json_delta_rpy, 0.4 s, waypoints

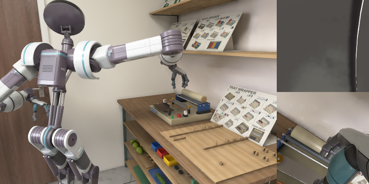R 526 -687 1061, 0 0 -100, 59 -81 0, 64, tips 21 16 153, 34 100 154, 9 100 155. L 154 340 844, -36 -28 -89, -25 95 -19, 93, tips 21 -1 153, 30 -115 154, 6 -115 154. Base. Camera -1045 -809 1397, 93 27 -24, 28 -96 -2

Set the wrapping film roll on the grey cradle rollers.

{"done": true}
